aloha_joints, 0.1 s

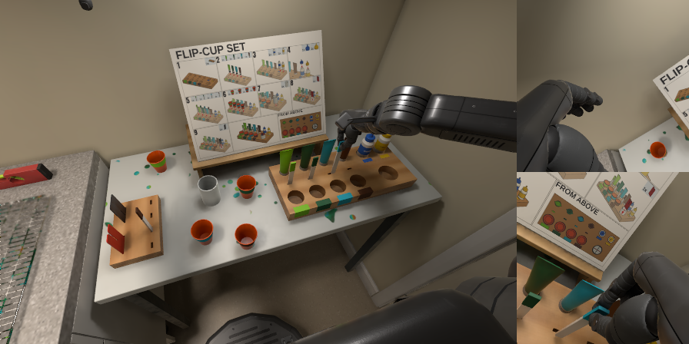R joints 110 80 -121 118 51 -51 60, 451 -379 170, 7 0 -100, 99 -12 7, 0, tips 15 38 124, 17 52 126, 6 45 63, -11 43 56, -22 42 51. L joints 107 13 -56 61 57 -104 38, 582 92 513, 0 0 -100, -100 0 0, 96, tips 15 12 123, 21 -106 124, 4 -106 125, -13 -107 122, -28 -104 102. Torso joints 351. Base. Head -17 50. Camera 70 -25 618, 61 -19 -77, -29 -96 0
[1.862, 0.222, -0.970, 1.072, 0.998, -1.814, 0.670, 1.00, 0.015, 0.012, 0.123, 0.021, -0.106, 0.124, 0.004, -0.106, 0.125, -0.013, -0.107, 0.122, -0.028, -0.104, 0.102, 1.914, 1.399, -2.120, 2.062, 0.896, -0.895, 1.056, 0.00, 0.015, 0.038, 0.124, 0.017, 0.052, 0.126, 0.006, 0.045, 0.063, -0.011, 0.043, 0.056, -0.022, 0.042, 0.051, 0.351, 0.000, 0.000, 0.000, -0.298, 0.872]

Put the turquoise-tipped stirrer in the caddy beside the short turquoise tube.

[1.862, 0.222, -0.970, 1.072, 0.998, -1.814, 0.669, 1.00, 0.015, 0.012, 0.123, 0.021, -0.106, 0.124, 0.004, -0.106, 0.125, -0.013, -0.107, 0.122, -0.028, -0.104, 0.102, 1.912, 1.396, -2.120, 2.062, 0.893, -0.894, 1.059, 0.00, 0.018, 0.050, 0.120, 0.018, 0.041, 0.121, 0.007, 0.045, 0.063, -0.011, 0.043, 0.056, -0.022, 0.041, 0.051, 0.351, 0.000, 0.000, 0.000, -0.297, 0.870]
